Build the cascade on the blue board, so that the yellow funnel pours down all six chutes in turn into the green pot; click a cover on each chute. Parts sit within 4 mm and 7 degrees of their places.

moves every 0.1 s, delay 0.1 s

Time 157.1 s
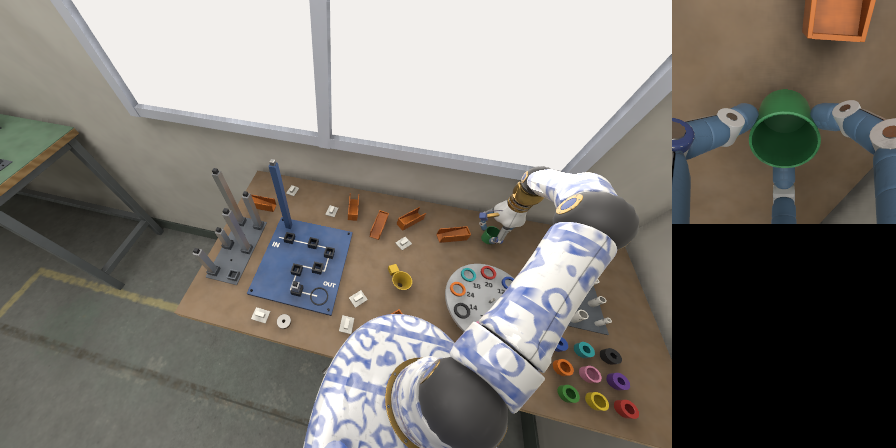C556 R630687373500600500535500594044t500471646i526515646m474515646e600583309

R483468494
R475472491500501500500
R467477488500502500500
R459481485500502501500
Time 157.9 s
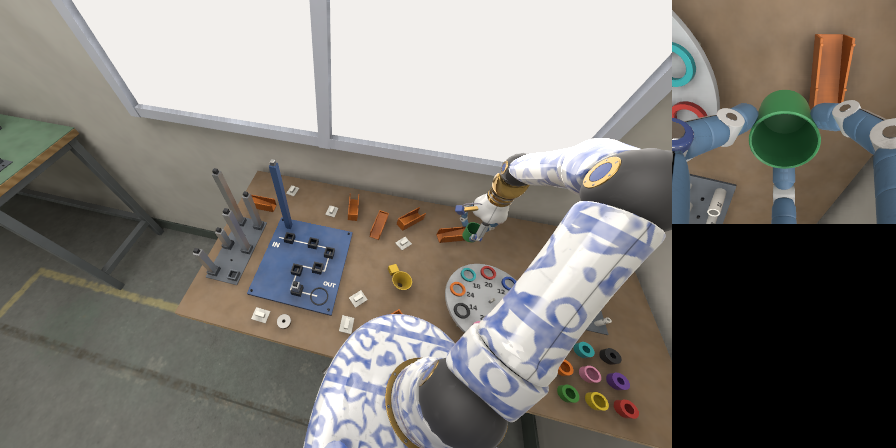C556 R602670362501600501540499592044t500471646i526515646m474515646e587557301

R448498482500503501500
R449500482e478484493
R449500482499502501500e478487494
R449500482499502501500e476488495
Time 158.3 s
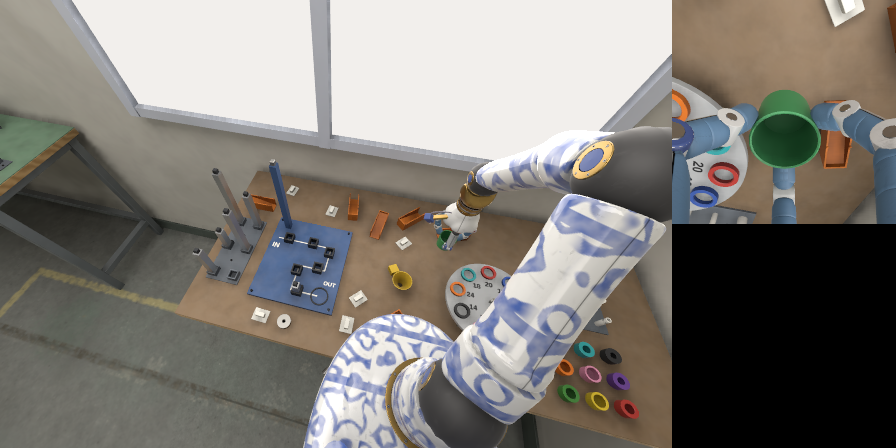C556 R580669354500600501543499590044t500471646i526515646m474515646e576548298

R449500482500502501500e475488496
R449500482500502501500e476489496
R449500482499502501500
R449500482499502500500
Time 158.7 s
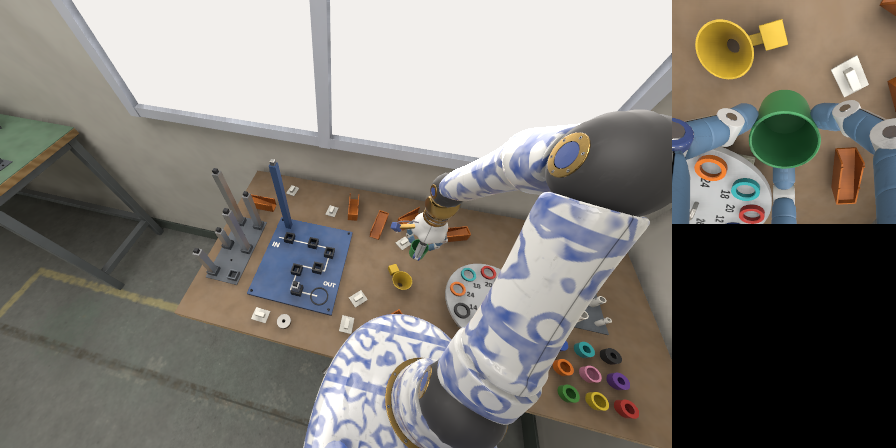C556 R557669346500600501546499589044t500471646i526515646m474515646e564543296

R449500481500502500500
R449500481500502501500
R449500482499502501500
R449501482499502501500
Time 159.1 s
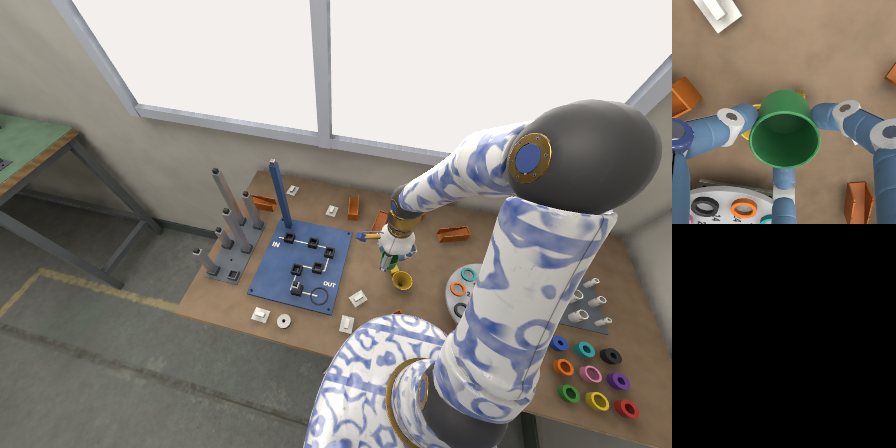C556 R532670336501600500549500587044t500471646i526515646m474515646e549539294

R449501482500502501500
R449502482500502501500
R449504482500502501500
R449508482500502501500
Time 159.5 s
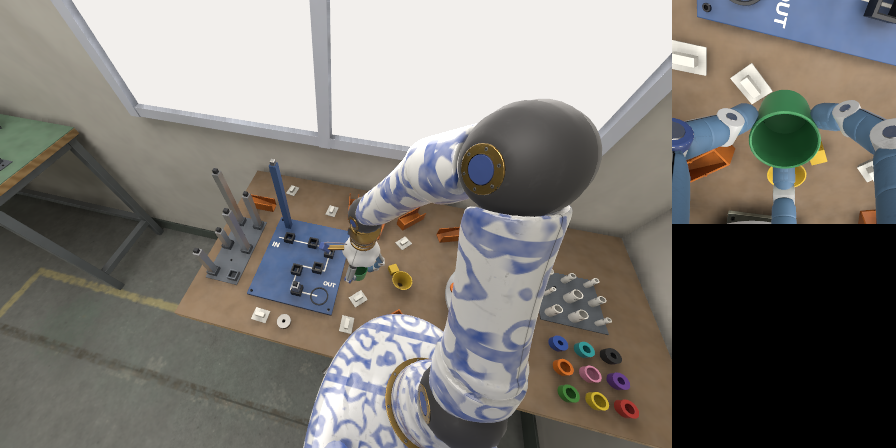C556 R510671328500600500552500586044t500471646i526515646m474515646e537539293

R453511483500502501500
R458515485500502501500
R466519488500502501500
R475522491
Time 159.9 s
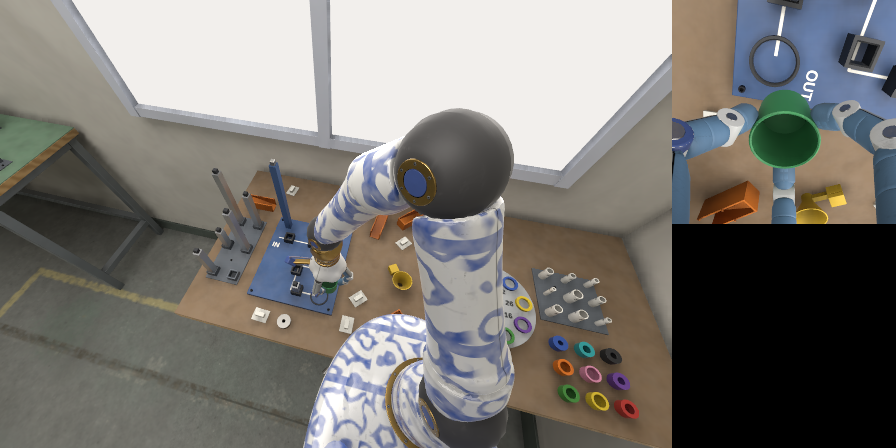C556 R493676321500600500554500584044t500471646i526515646m474515646e527542295

R486523494500501500500
R493522498
R498516499
R500507500
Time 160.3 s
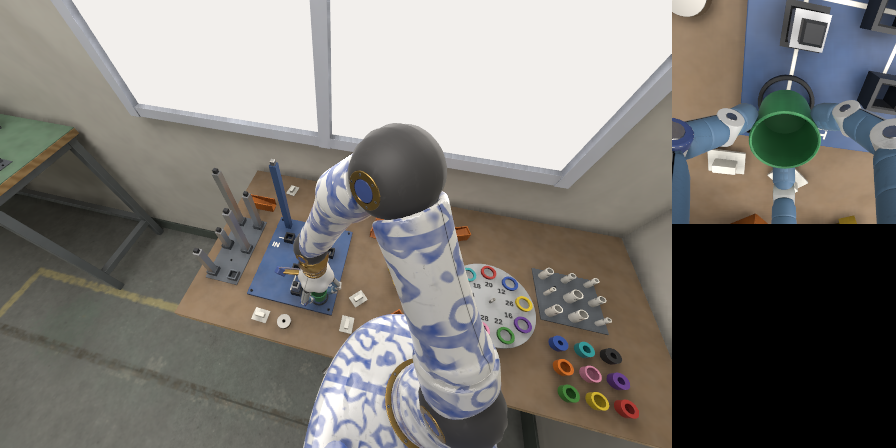C556 R488686319500600500555500583044t500471646i526515646m474515646e515549300

hold
hold
Ri493494497m507497498
hold
